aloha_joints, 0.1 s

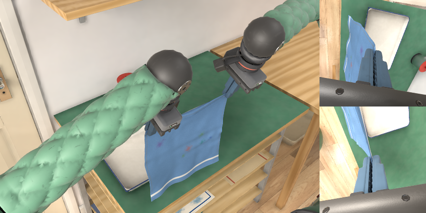R joints 109 32 -74 136 -80 102 15, 482 -16 333, 34 0 -94, 94 -1 34, 2. L joints 99 62 -61 142 102 -105 -10, 484 242 334, 34 -1 -94, 94 -1 34, 2. Torso joints 530. Base. Camera 41 523 838, 63 -44 -64, -58 -82 -1
[1.732, 1.091, -1.071, 2.485, 1.783, -1.836, -0.182, 0.02, 1.894, 0.561, -1.286, 2.371, -1.400, 1.773, 0.259, 0.02, 0.530, 0.000, 0.000, 0.000]

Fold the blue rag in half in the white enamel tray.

[1.703, 1.091, -1.091, 2.488, 1.738, -1.821, -0.190, 0.00, 1.915, 0.578, -1.360, 2.376, -1.431, 1.718, 0.243, 0.00, 0.530, 0.000, 0.000, 0.000]
